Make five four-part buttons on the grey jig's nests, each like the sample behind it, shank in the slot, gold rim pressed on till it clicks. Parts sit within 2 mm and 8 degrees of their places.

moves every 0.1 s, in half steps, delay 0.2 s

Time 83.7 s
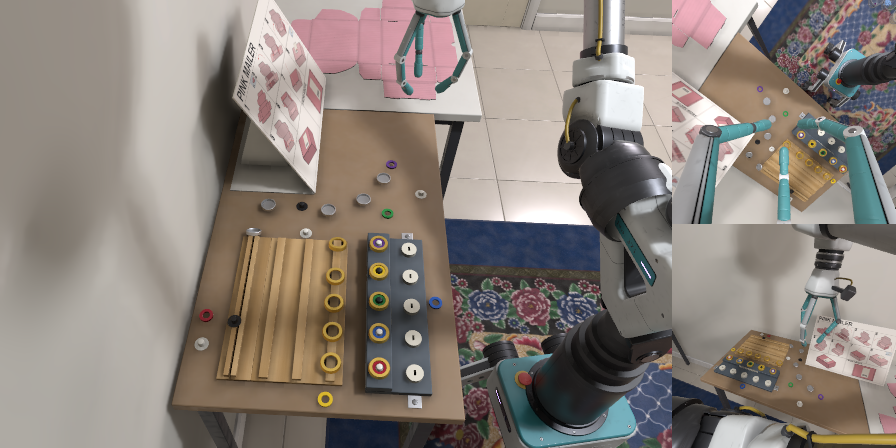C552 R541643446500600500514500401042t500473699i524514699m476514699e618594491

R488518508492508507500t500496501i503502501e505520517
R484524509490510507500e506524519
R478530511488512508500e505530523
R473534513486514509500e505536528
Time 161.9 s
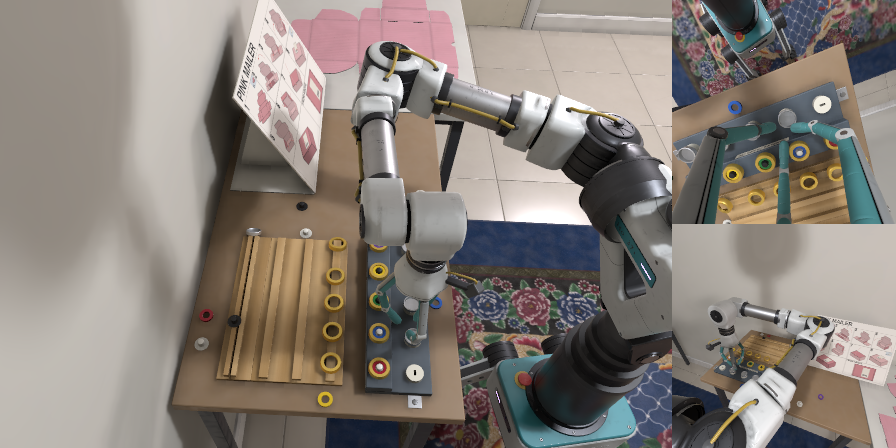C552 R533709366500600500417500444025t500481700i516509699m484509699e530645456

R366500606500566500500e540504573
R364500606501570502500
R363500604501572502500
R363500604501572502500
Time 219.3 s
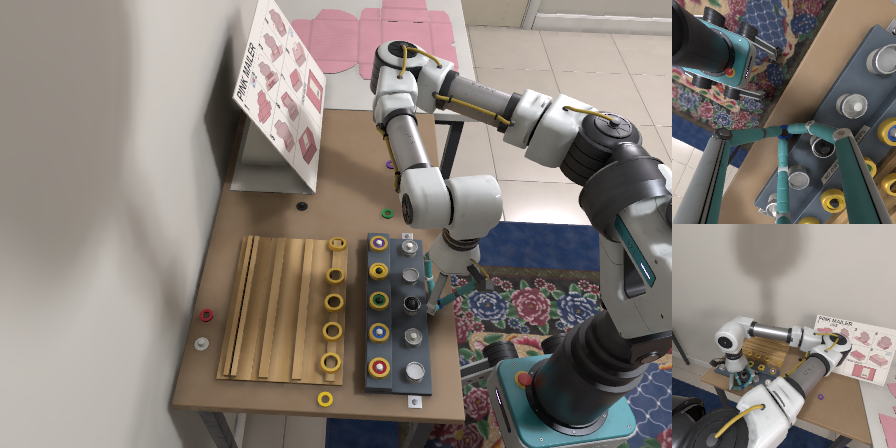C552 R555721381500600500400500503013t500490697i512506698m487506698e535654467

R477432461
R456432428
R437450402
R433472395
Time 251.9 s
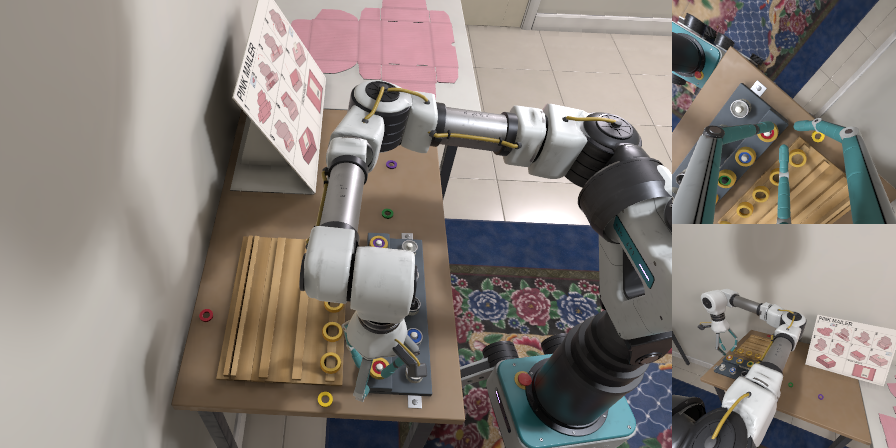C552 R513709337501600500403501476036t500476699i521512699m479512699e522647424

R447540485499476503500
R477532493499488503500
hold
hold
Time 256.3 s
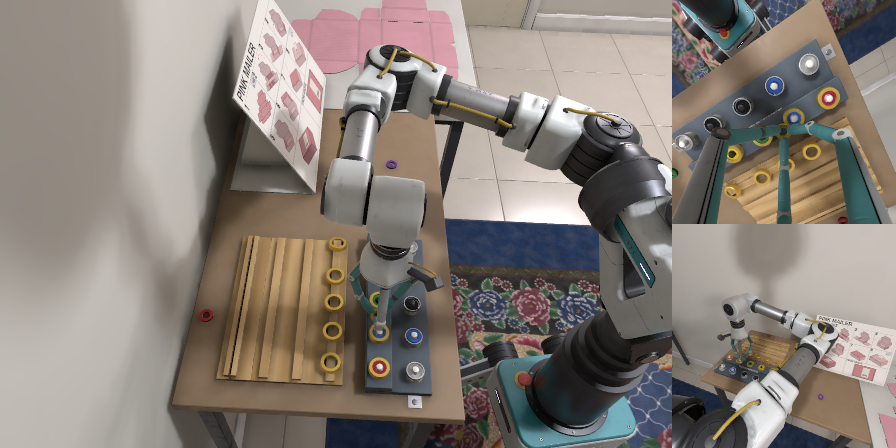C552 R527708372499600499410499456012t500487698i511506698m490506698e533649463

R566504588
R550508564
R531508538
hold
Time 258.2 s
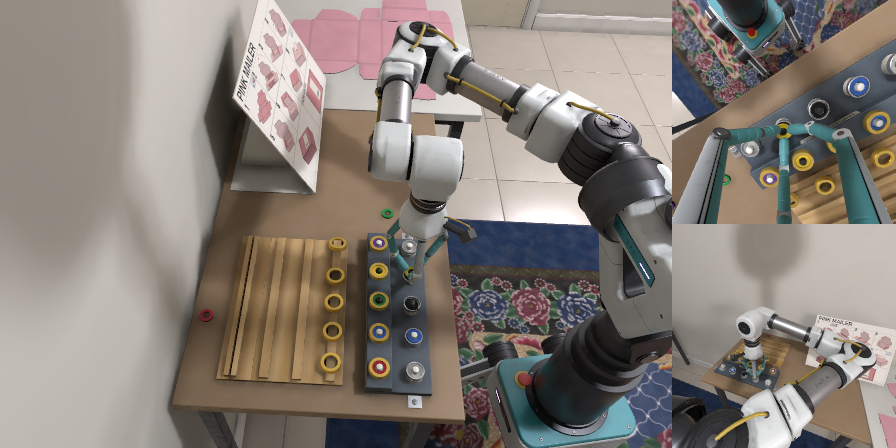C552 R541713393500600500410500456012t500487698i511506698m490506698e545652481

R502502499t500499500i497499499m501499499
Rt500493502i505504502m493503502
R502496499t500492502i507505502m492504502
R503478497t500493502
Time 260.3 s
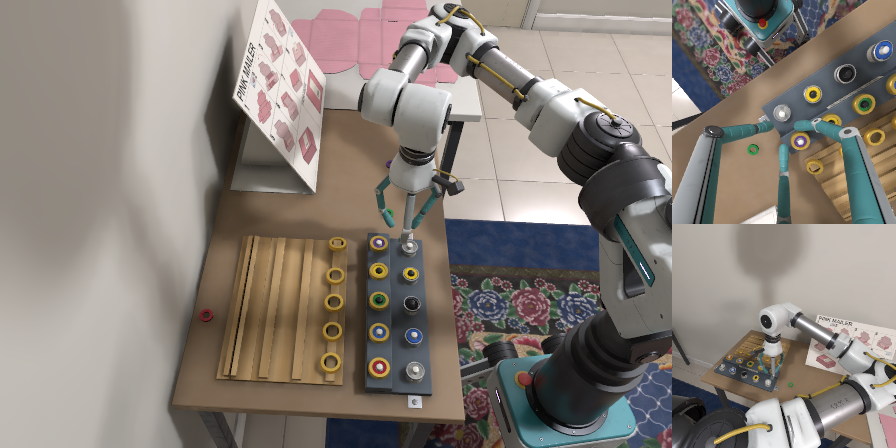C552 R536705418500600499409500458036t500475699i521512700m479512700e567652500

R485546593
R491550557
R495546531
R499530511
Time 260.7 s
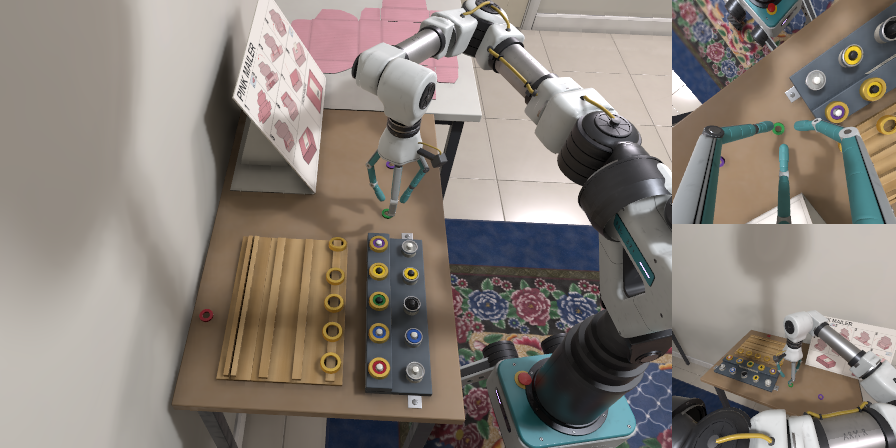C552 R534711435501600499408500461036t500475699i521512700m479512700e582655508

hold
R502506499
hold
hold
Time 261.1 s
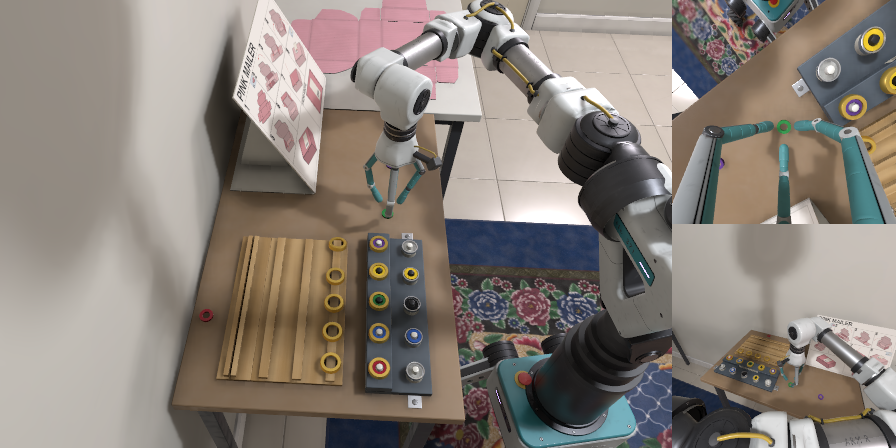C552 R533715437500600500408500461036t500475699i521512700m479512700e584656508

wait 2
R504512499t500502500i496498499m504498499
R504524499t500506498i491495497m509495497
R502532499t500501500i500499500m499500500
R501532497i503502501m497502501
R501528497
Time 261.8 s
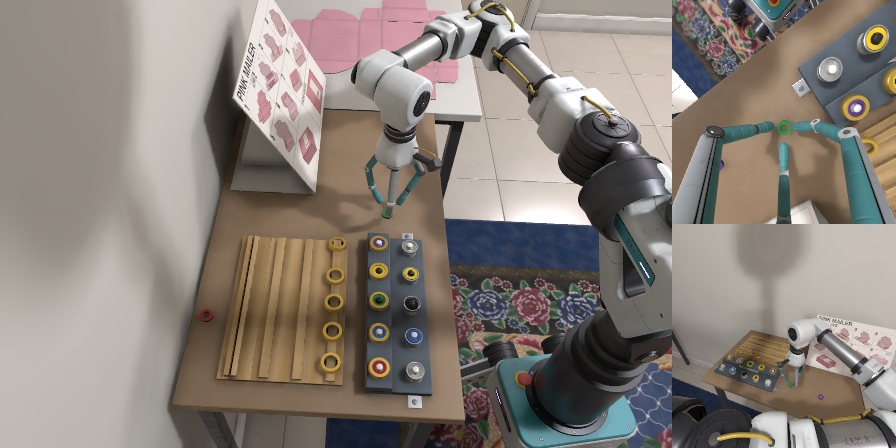C552 R534717437500600500408500461024t500479698i515509698m485509698e584656509

R501520497
R501512497
hold
hold
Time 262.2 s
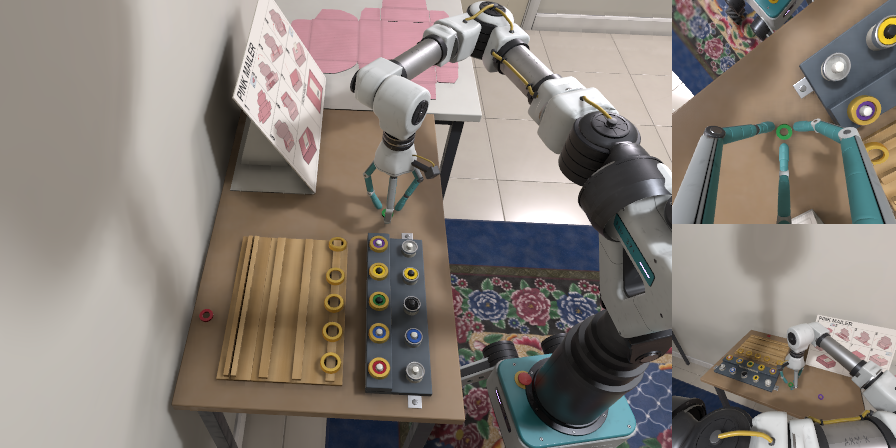C552 R533721437500600500408500461033t500477699i520512700m480512699e584657509

Rt500502500i498498500m502499500
Rt500508500i493496500m507496500
Rt500501500i498498500m502499500
Rt500507498i490494497m510494497
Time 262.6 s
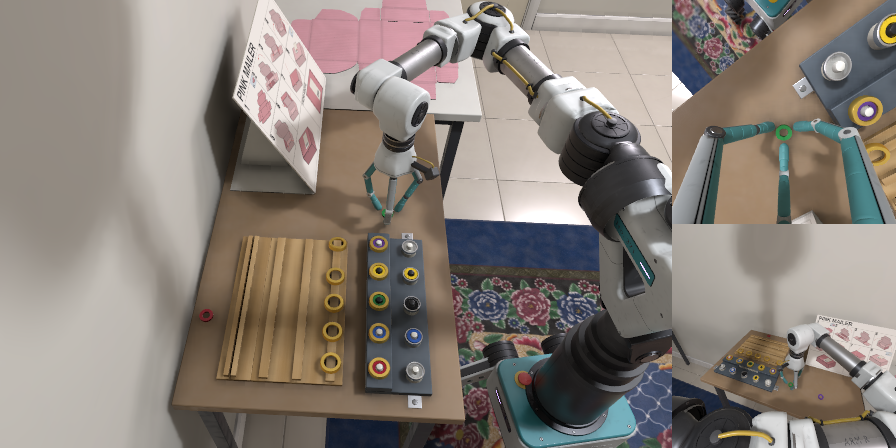C552 R533721437500600500408500461027t500480699i518510699m483510699e584657509

Rt500510497i486492495m514492495
Rm512493496
Rt500505499i494497499m505497499
R502504499t500503499i495497498m505497498
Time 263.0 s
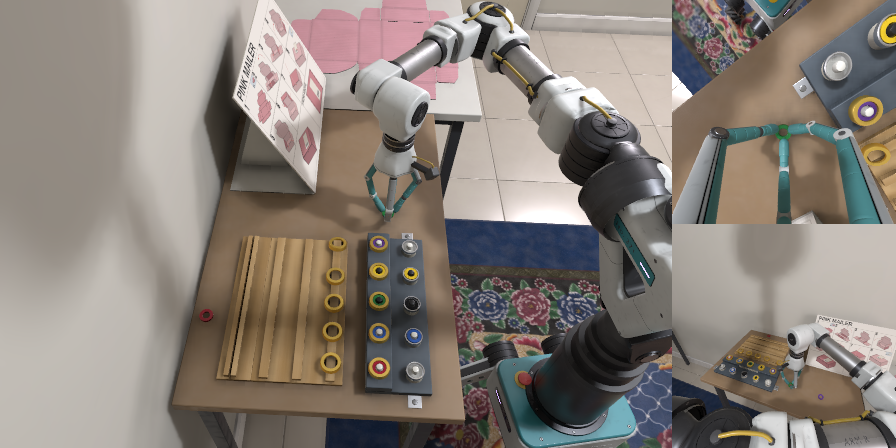C552 R533721437500600500408500461012t500487698i510506697m490506697e584657509

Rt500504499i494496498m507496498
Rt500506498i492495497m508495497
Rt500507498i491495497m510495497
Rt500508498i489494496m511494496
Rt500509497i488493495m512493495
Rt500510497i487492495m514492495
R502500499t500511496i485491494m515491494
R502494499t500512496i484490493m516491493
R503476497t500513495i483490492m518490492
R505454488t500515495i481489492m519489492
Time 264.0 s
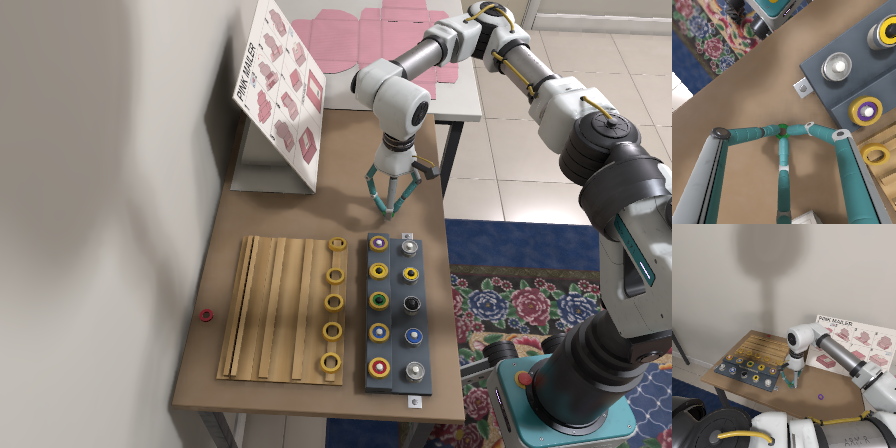C552 R533721437500600500408500461012t500486698i510506698m489506698e585657509

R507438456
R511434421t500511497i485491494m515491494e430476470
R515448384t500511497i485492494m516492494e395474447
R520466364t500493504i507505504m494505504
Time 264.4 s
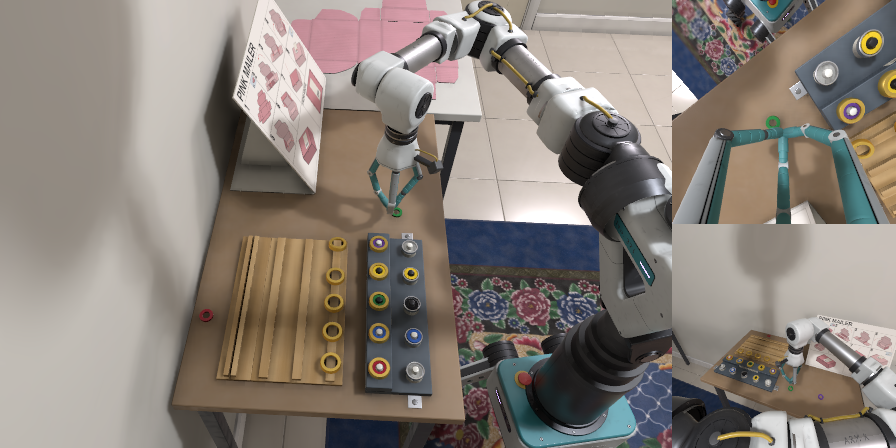C552 R534713432500600500408500461000t500494696i504502695m496501695e579655507

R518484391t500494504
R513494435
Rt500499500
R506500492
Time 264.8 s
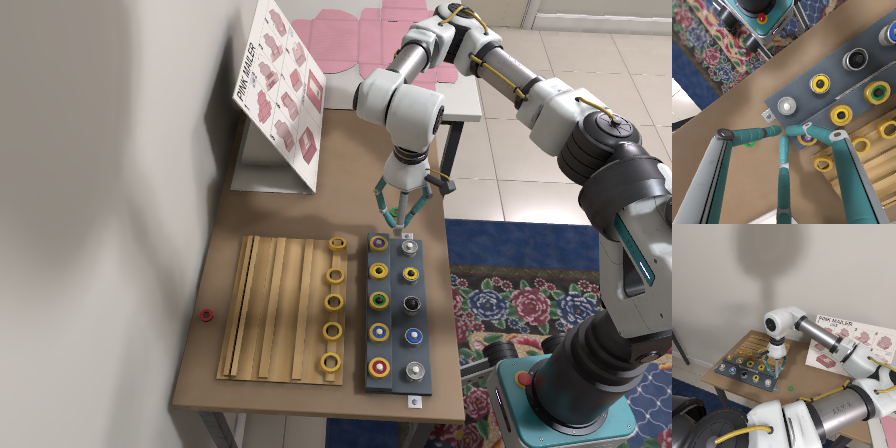C552 R536708414500600501408501461010t500488700i510506699m490506699e563652497

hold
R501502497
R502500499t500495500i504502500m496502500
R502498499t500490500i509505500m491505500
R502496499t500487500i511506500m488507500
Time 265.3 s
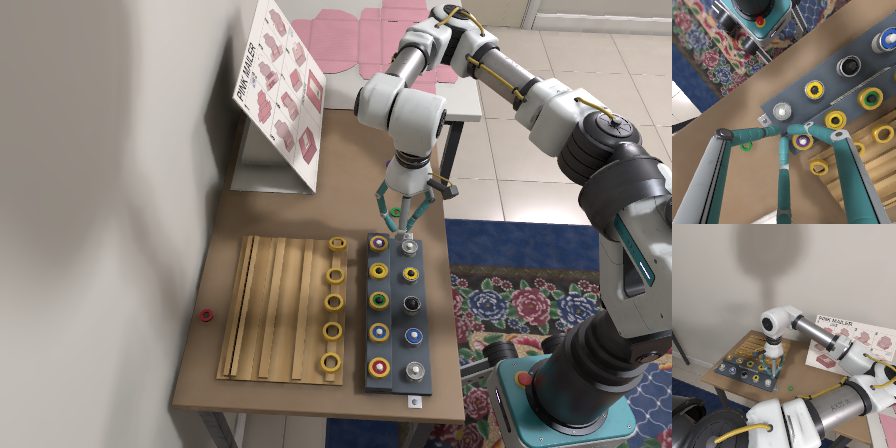C552 R537708414500600500408500461011t500488699i511506699m490506699e562652497

hold
R501496497
hold
hold
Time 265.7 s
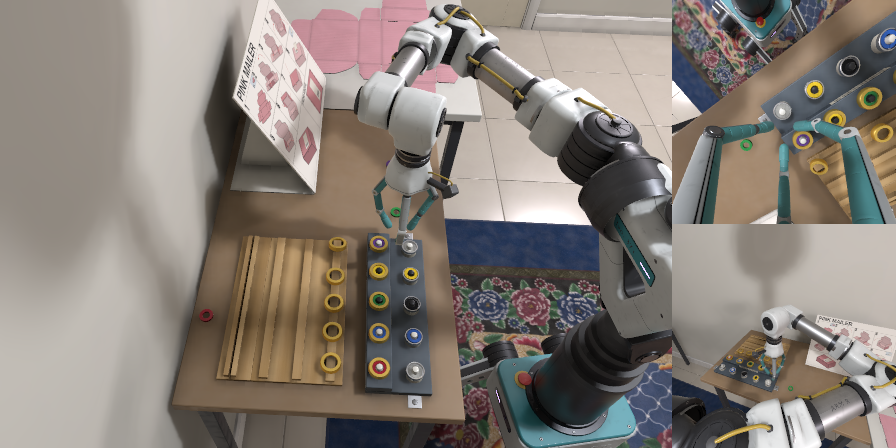C552 R536708414500600500408500461039t500474699i522513699m477513699e562652497

hold
R504500499
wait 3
R503496516
R504494539t500502500i499499500m502499500
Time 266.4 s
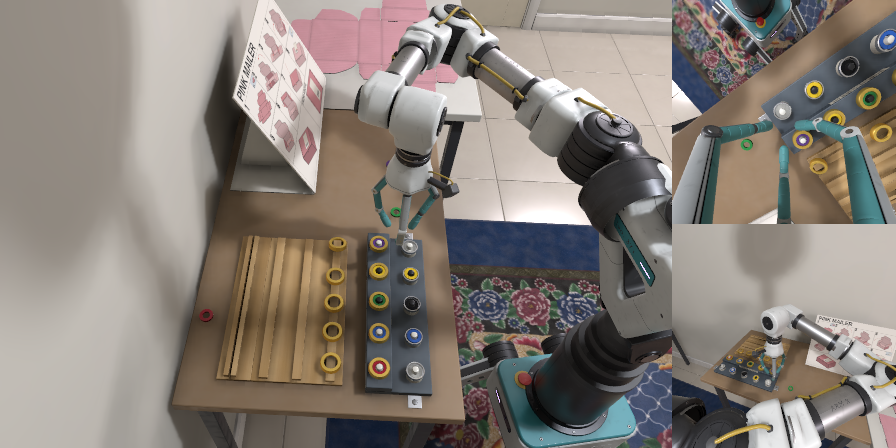C552 R537707414500600500408500461039t500474699i522513699m477513699e562652497

R508494577t500504500i494497499m505497499
R511500608t500501500i499500500m502499500
R512520616
R511538606
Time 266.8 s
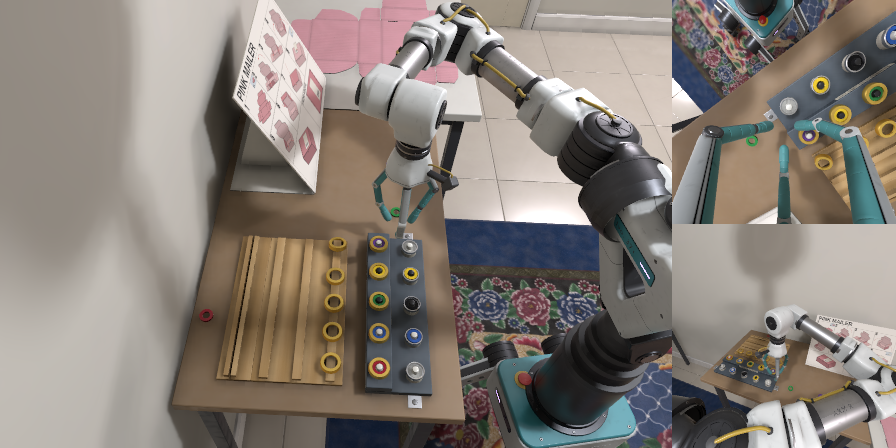C552 R537706421500600500408500461033t500477699i519511699m480512699e572653503

R508548571i501500500
R506546540
R503532516503500501500
hold
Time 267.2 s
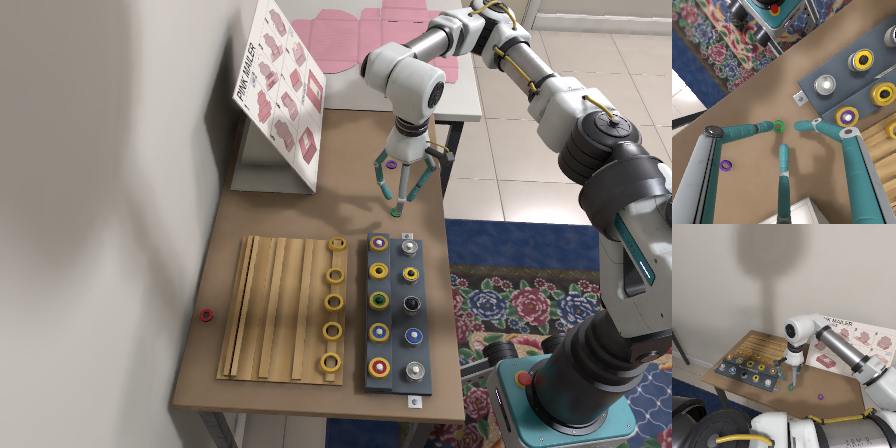C552 R538712437500600499408500461035t500475699i521512699m479512699e587655510

R502508499
hold
hold
hold
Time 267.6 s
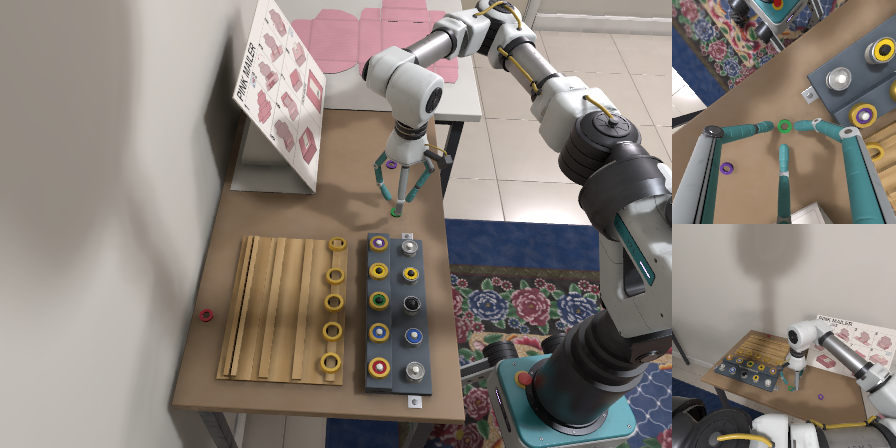C552 R538715438500600500408500461035t500475699i521512699m479512699e588656510

hold
R501512497t500501500i498499500m502498500
R503522497t500506499i492496498m508495498
R503530497t500501500i498499500m502499500
R503532497i502501501m498502501
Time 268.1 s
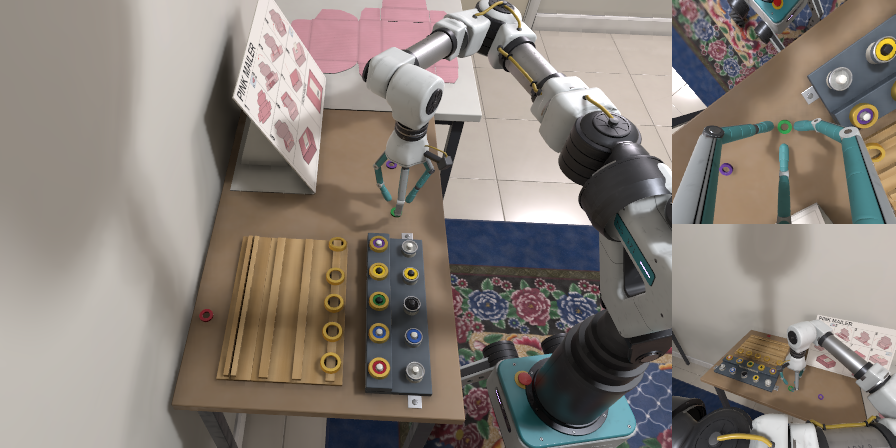C552 R538716438500600500408500461030t500477699i518511699m482510699e588656510

R501528497m495503501
R501522497
hold
hold
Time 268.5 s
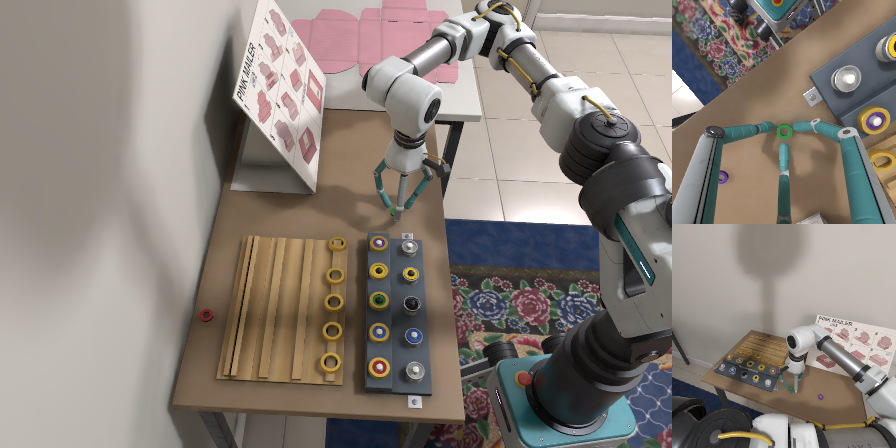C552 R538721438500600500408500461033t500477699i520511700m480512699e589657510

hold
Rt500505500i495497500m505497500
Rt500510500i491495500m510494500
Rt500503500i495497499m504498499
Rt500509497i487493496m512493496
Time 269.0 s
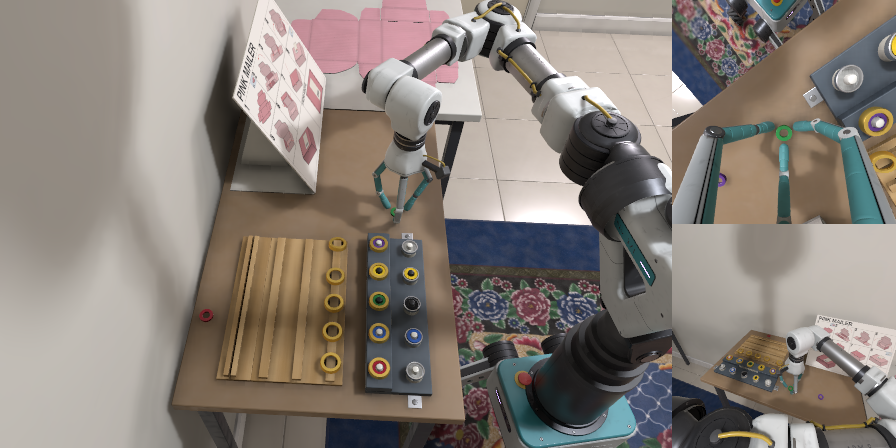C552 R538721438500600500408500461028t500480699i518510700m482510699e589657510

Rt500505498i491495497m508495497
R502502499t500506499m507496498
Ri494497498m505497498
Rt500504499i493496498m507497498
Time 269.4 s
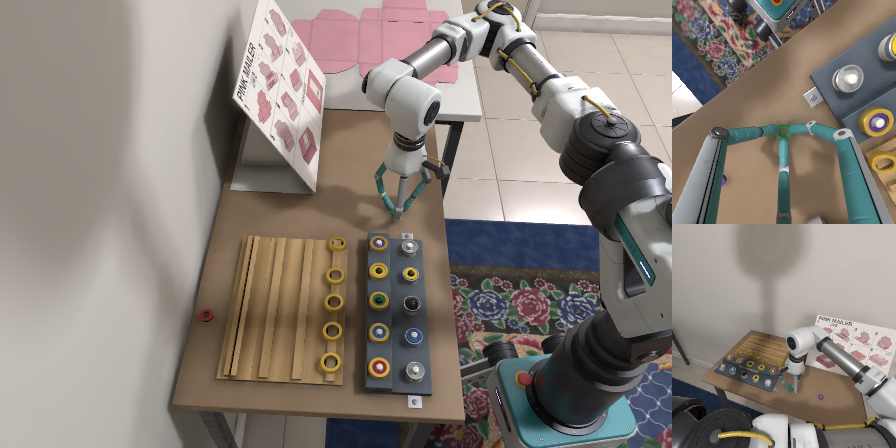C552 R538721438500600500408500461012t500487698i510506698m489506698e589657510

Rt500505498i492495497m508496497
Rt500506498i490494496m509495497
Rt500507498i489493496m511494496
Rt500508497i487492495m512493495
Rt500509497i486492495m513492495
R502502499t500511497i485491494m515492494
R502498499t500512496i484490493m517491493
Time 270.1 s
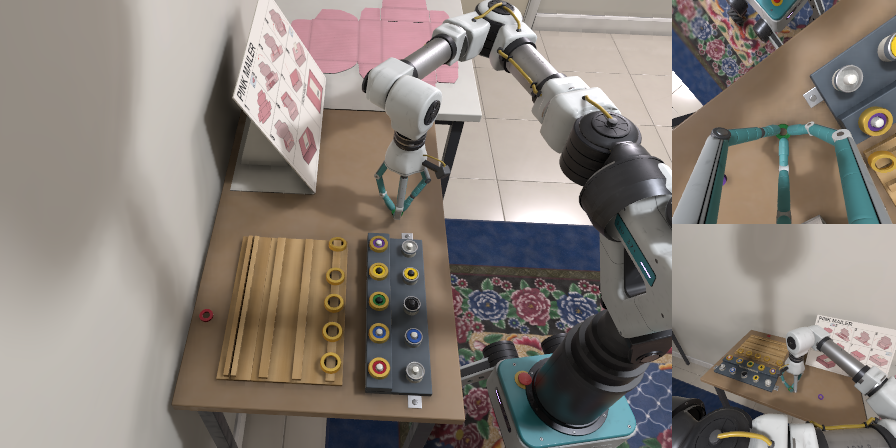C552 R538721438500600500408500461012t500487698i510506698m489506698e589657510

R501486497t500513495i483489492m518491492
R503464495t500514495i481488492m519490492
R504444473t500515495i480487491m521489491
R506432439e441480479
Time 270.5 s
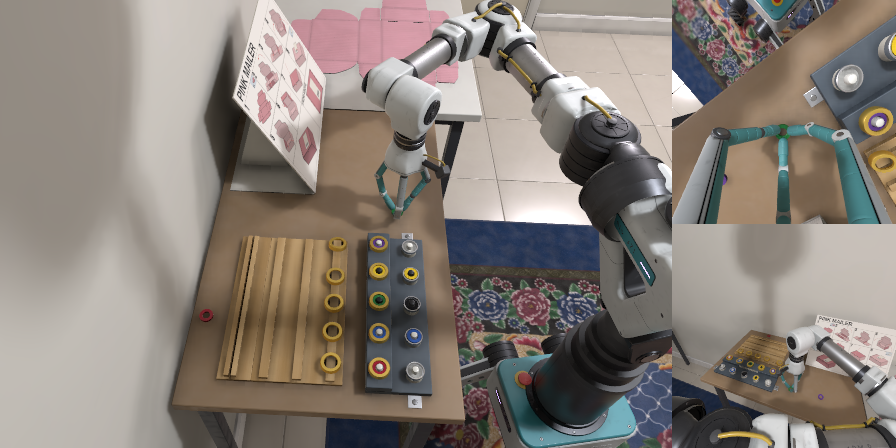C552 R538719438500600500408500461012t500487698i510507698m488506698e588657510

R506440400e399480459
R506456368500500500500e368476435
R508476348e354480418
R510490339e350480399
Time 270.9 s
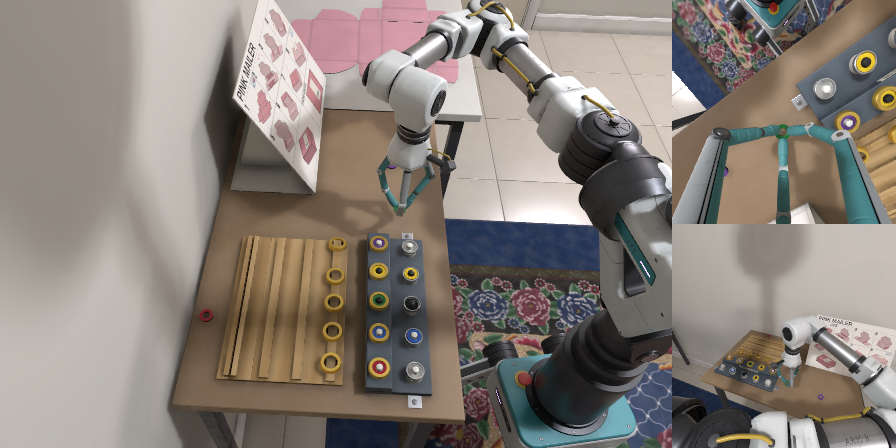C552 R539710428500600500408500461012t500487698i509507698m488506698e575654504

R513496336e354484383
R512500334e363482372
R511500343
R509500358
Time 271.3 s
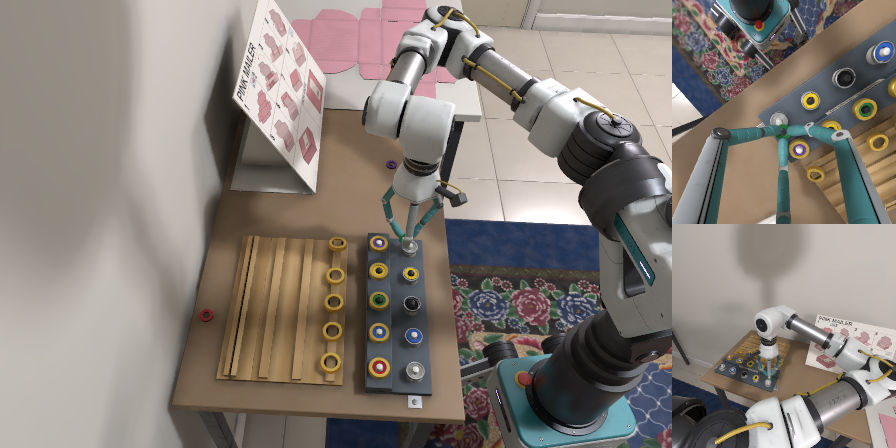C552 R540708400500600501408500461012t500487698i509507698m488505698e550650486

R510502386
R507508418
R506510448
hold
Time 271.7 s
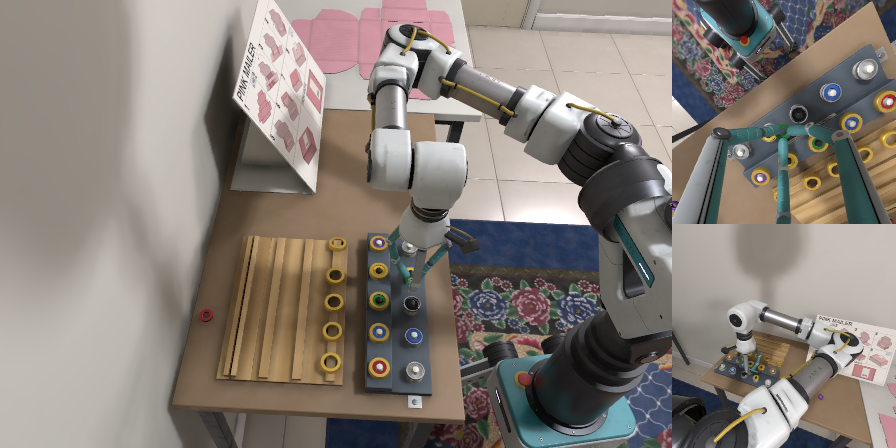C552 R541708382500600501408500461012t500487698i509507698m488505698e535649467

hold
hold
hold
hold
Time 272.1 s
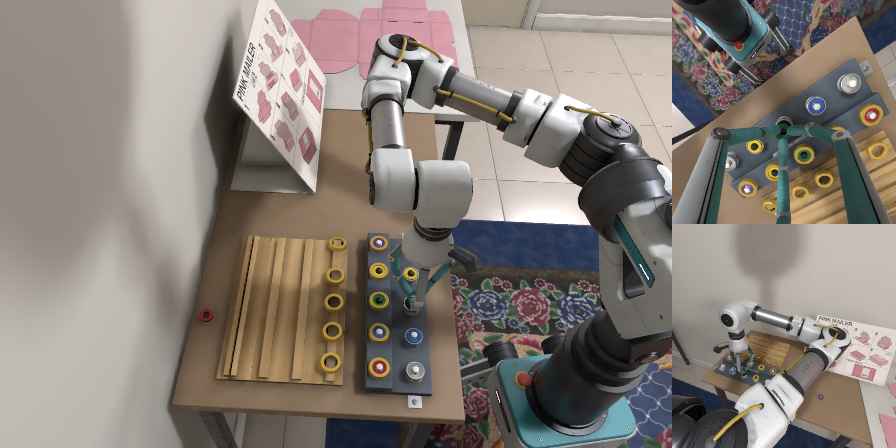C552 R541709377500600500408500461012t500487698i509507698m488505698e533649464

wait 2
R499508498
R497514499
R497520499
R499520498
R501520497
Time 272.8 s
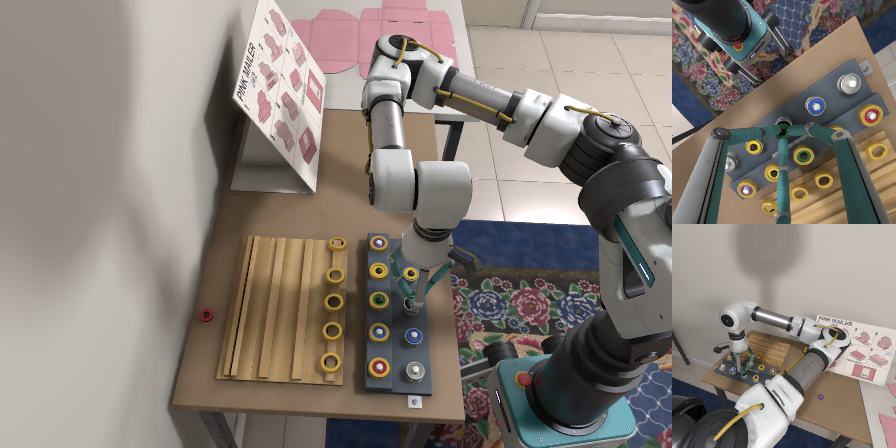C552 R541710377500600500408500461012t500487698i509507698m488505698e534650464

R501516497
R502512499
R502508499i481488491
Rt500510497i487491494m515493494
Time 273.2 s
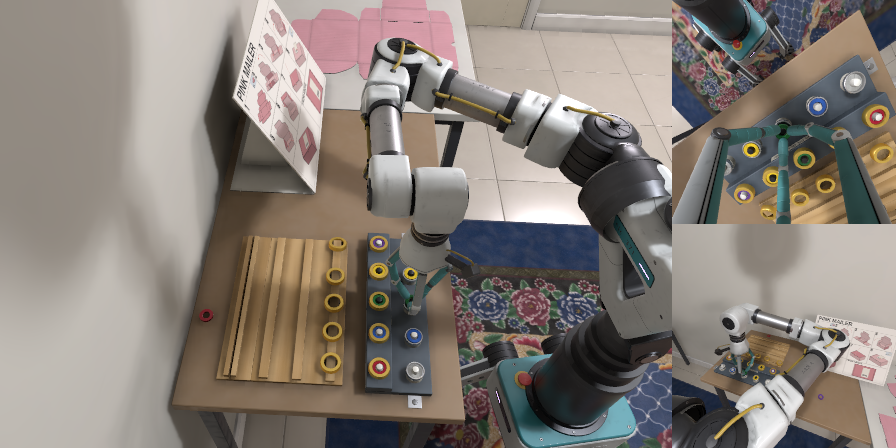C552 R540713377500600500408500461012t500487698i509507698m488505698e533651464

Rt500501500i499498499m503499499
R503500497t500494501i507503501m495504501
R502496499t500493502i508503502
R503482510t500489502i512506502m489507502
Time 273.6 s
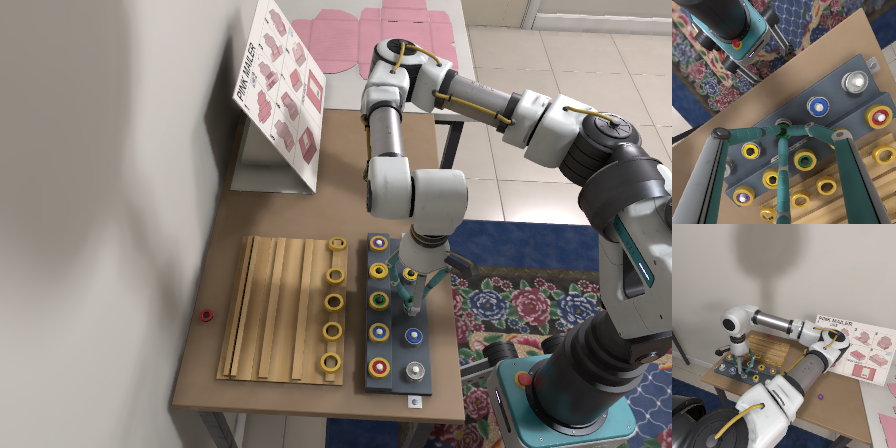C552 R540714377500600500408500461012t500487698i510507698m489506698e534651464

R502468527500504500500t500493501i507504501m493504501e522482535
R501468569500508500500e549484575
R498476612500516500500e583492614
R497488648500520500500
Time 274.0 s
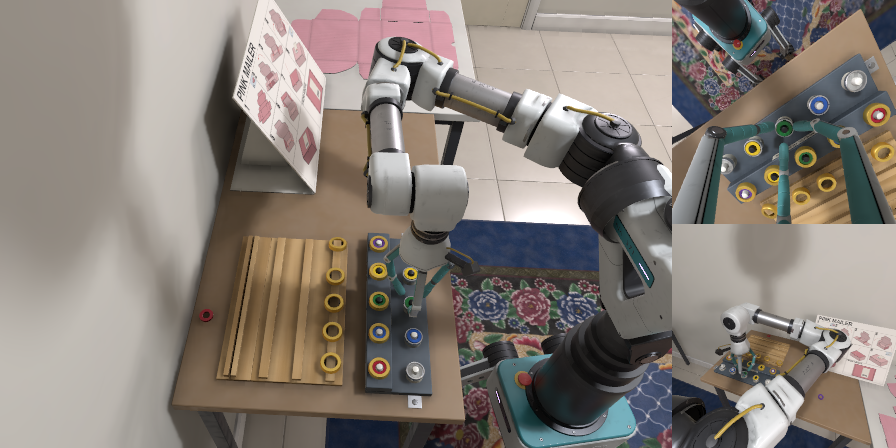C552 R541710379500600500408500462036t500475700i521512700m479512700e536649469

R498496666500524500500
R498500673502528499500
R498502673502530499500
R499502675502532499500
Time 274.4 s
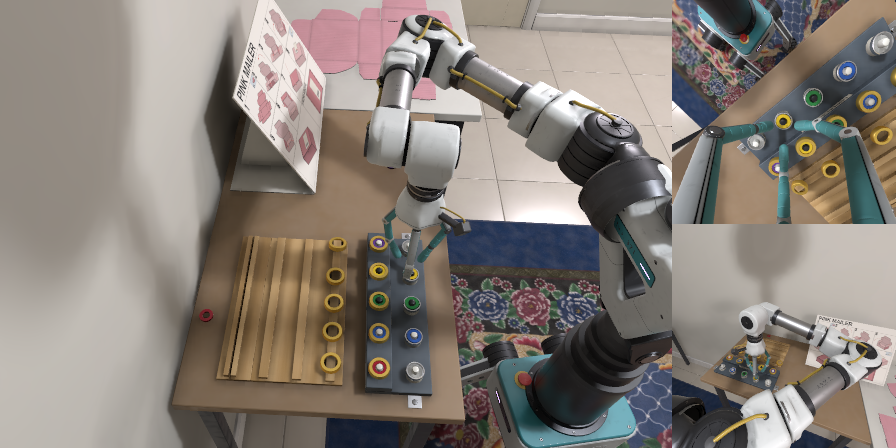C552 R540708402500600499404499472037t500475700i522513700m479512700e556651492

R499500675503532501500
R499500675503532501500
R499500675502532499500
R497500675502530499500
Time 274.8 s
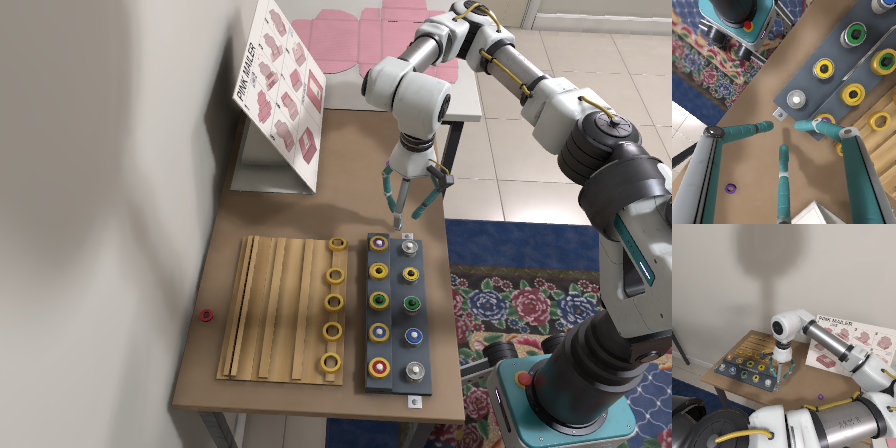C552 R539708430500600499401500489037t500475700i522513700m479512700e584655508

R498502673502528499500e640510531
R499510660503524501500e617514517
R500522639503520501500e593512508
R501534596502514499500
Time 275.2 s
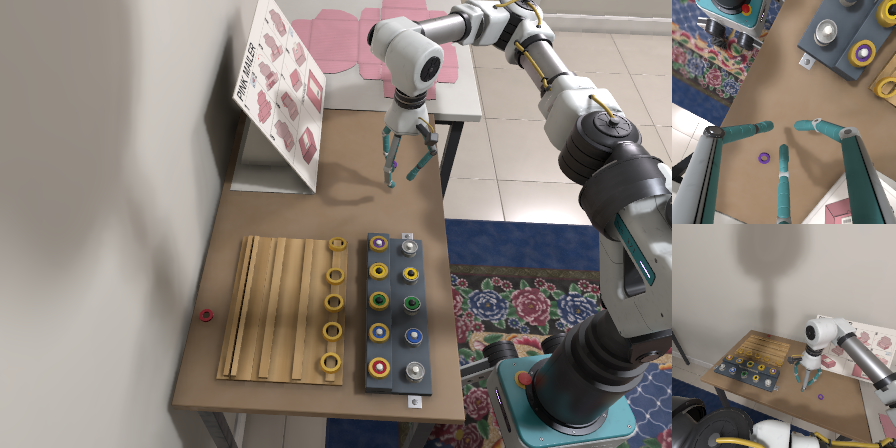C552 R538708458500600499400500505037t500475700i522513700m479512700e607656514

R502540558
R502532525503504501500
R501518508503502501500
hold
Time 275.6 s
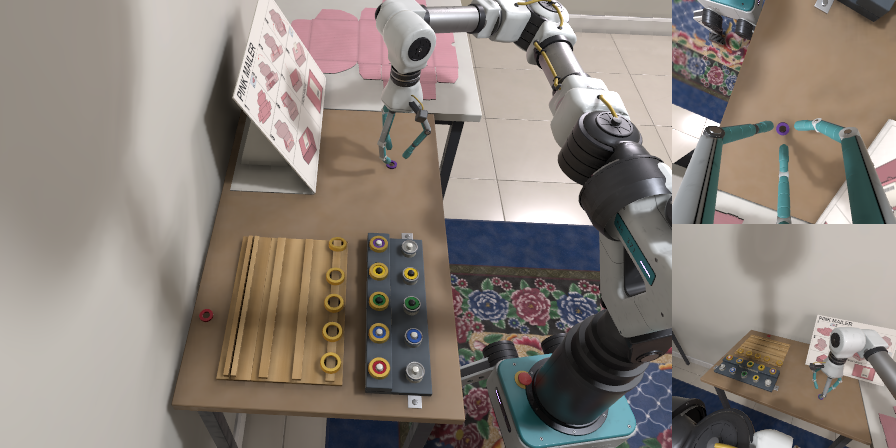C552 R538713473500600499401501513037t500475700i522513700m479512700e616657515

hold
hold
hold
hold
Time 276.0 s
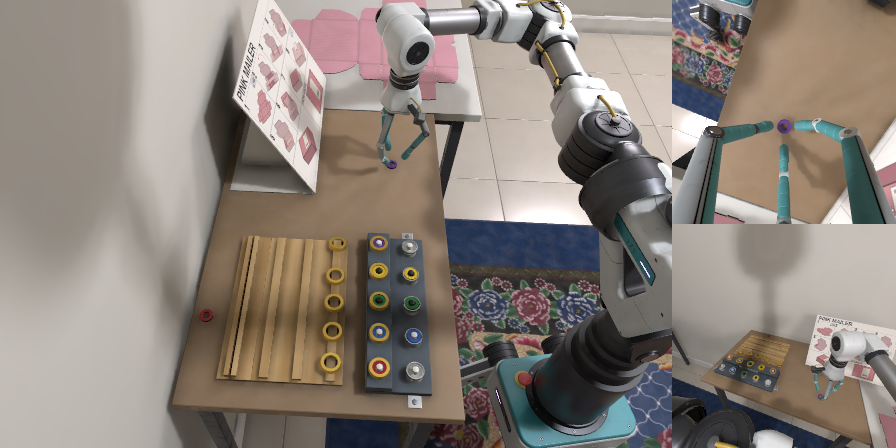C552 R538715474500600500401500514037t500475700i522513700m479512700e616657515

R501512497t500501500i499499500m501499500
R501524497
R502532499
R502532499t500501500
R502526499
R501520497
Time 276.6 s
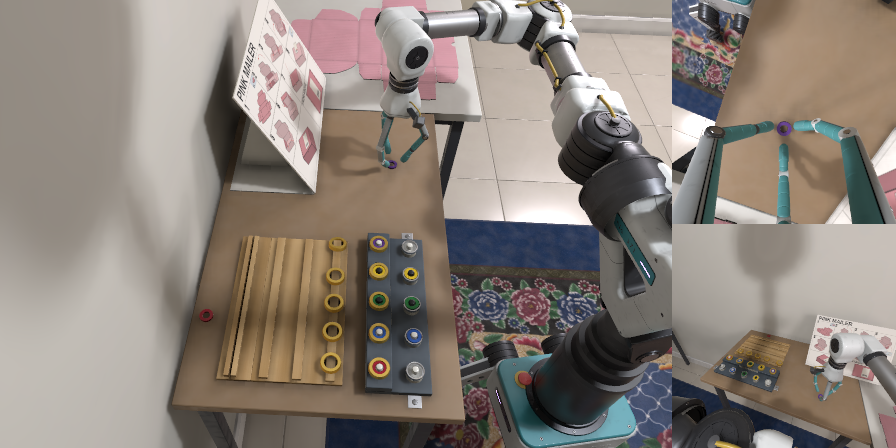C552 R538718474500600500401500514034t500476700i521512700m479511700e617657515

R501512497
hold
hold
Rt500503500i497498500m503499500
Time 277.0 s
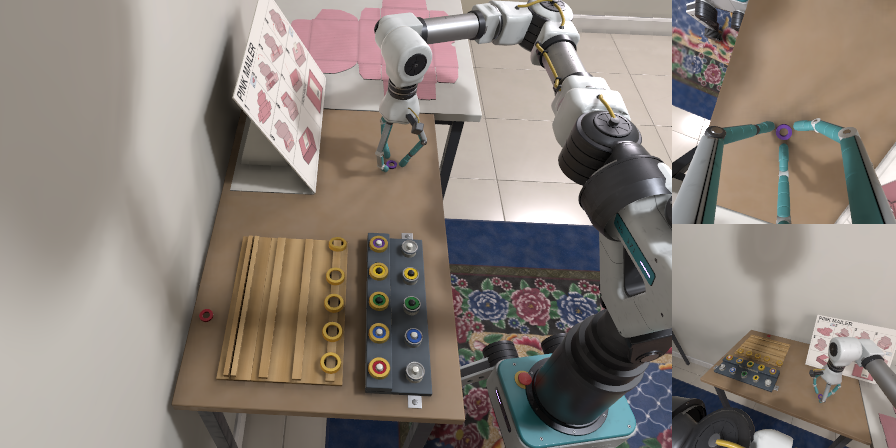C552 R538721474500600500401500514034t500477700i520511700m479511700e617657515

Rt500509500i494497500m508496500
Rt500506500i495497500m509495500
Rt500506500i495497500m505497500
Rt500502499i498499499m501499499
Rt500508497i490494496m509495496
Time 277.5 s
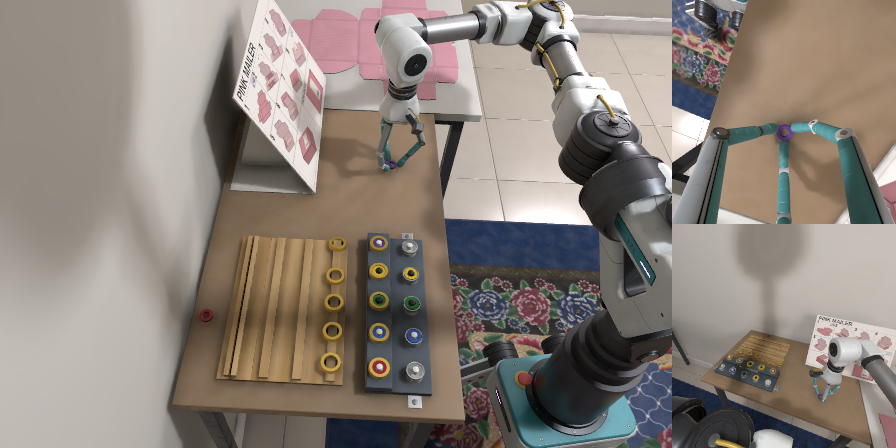C552 R538721474500600500401500514021t500484700i516509700m486508700e617657515

hold
Ri491495497
R502504499t500504499m506497498
Rt500505499i492496498m508496498
Rt500506498i491495497m509495497
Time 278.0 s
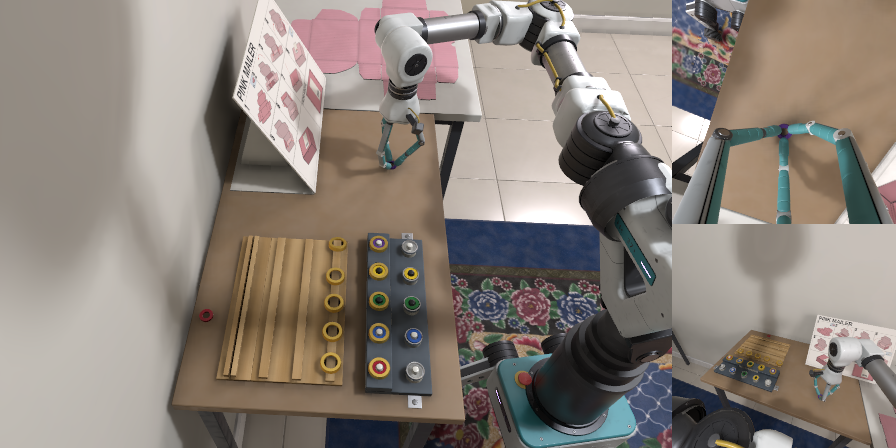C552 R538721474500600500401500514012t500488698i512506698m489506698e617657515

Rt500507498i489494497m511494497
Rt500508497i488494495m512493495
Rt500510497i486493495m513493495
R502500499t500511496i485492494m515492494
R501494497t500512496i483491494m516491494
R503474495t500513496i482490493m517490493
R504452486t500513495m518490492
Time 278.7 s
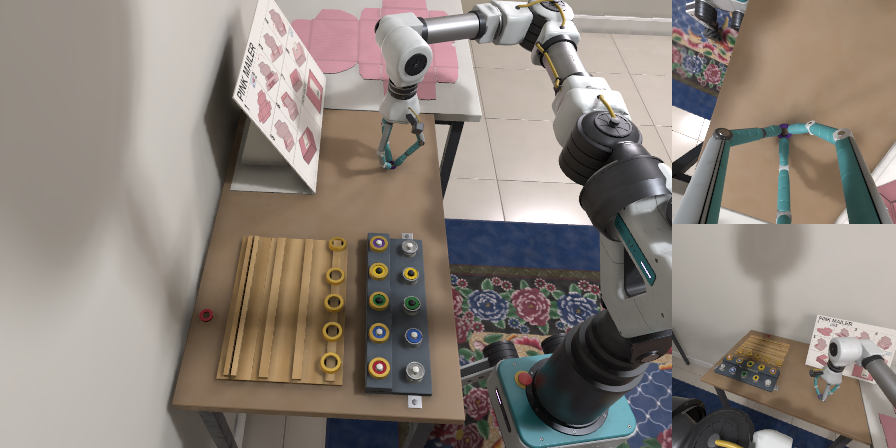C552 R538721474500600500401500514012t500489698i512506698m490506698e617657515

R506436452t500510496i485492494m514492494
R508432413
R510448373
R513468349t500510497
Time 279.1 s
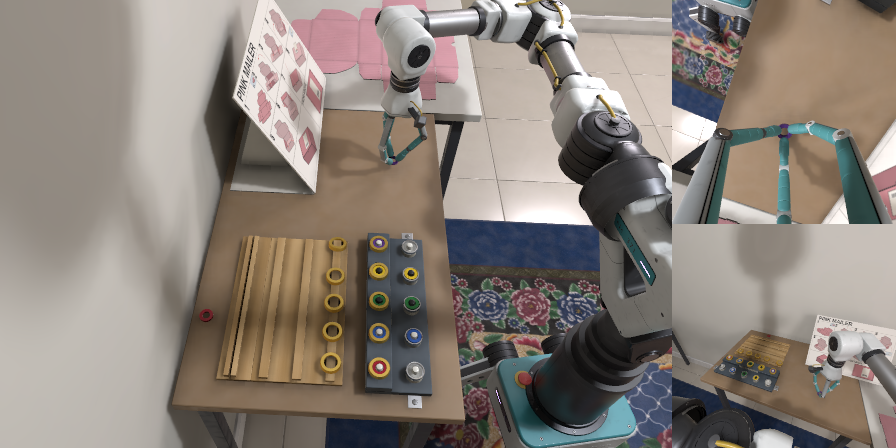C552 R538712469500600500401500514012t500489698i512506699m490506698e613656515

R515486336
R516494331
R517498329e354486456
R516500333
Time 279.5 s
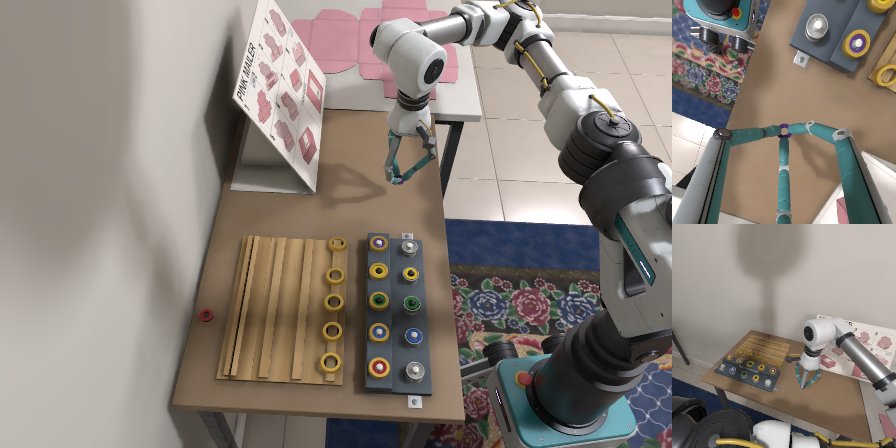C552 R540708444500600501401500514012t500489698i512506699m490506698e594655512

R515500344
R515502363
R513506395
R510508427
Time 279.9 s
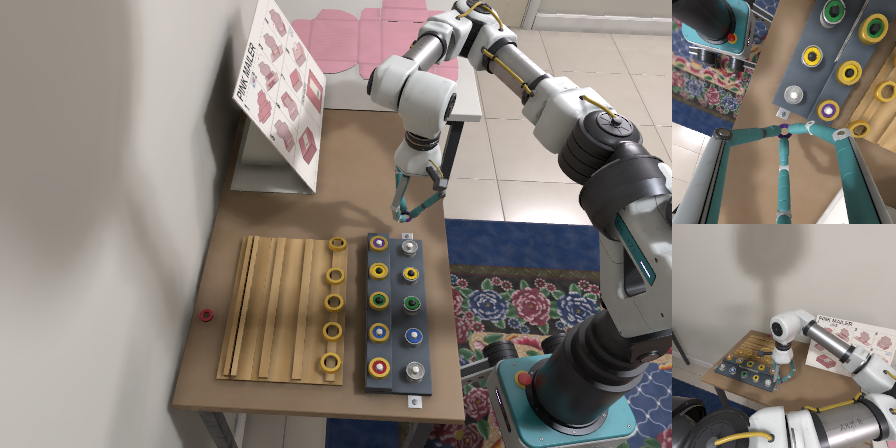C552 R541708419500600501401500514012t500489698i512506699m490506698e569653501

R508508460
R504506480
hold
hold
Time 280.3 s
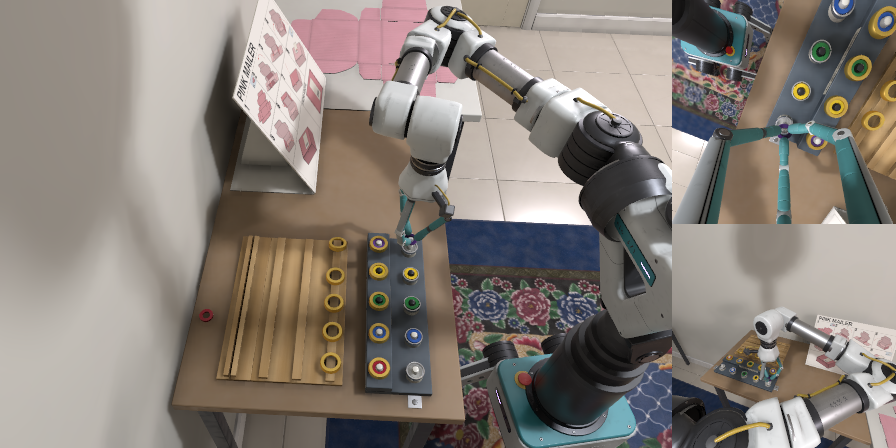C552 R543709410500600501401500514012t500489698i512506699m490506698e560652495

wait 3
R503506501
R501512502
R501518504
R503520501e511500509
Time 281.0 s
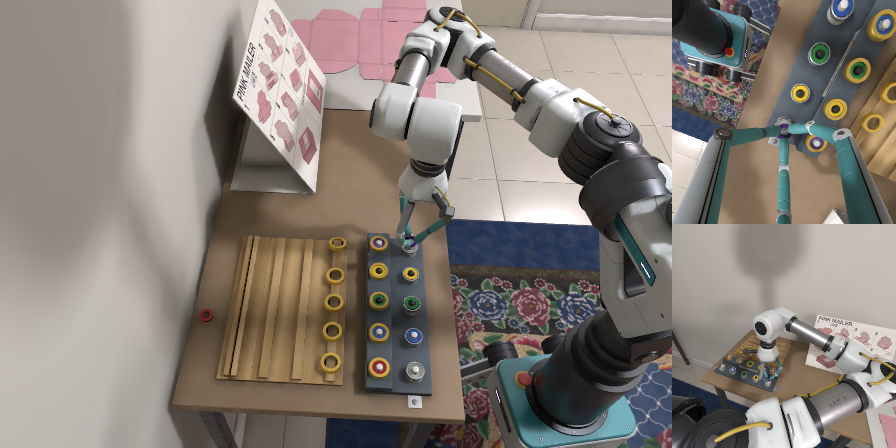C552 R542709410500600500401500514012t500489698i512506699m490506698e560653495

R504520499
R502516499
R501512497
R502508499
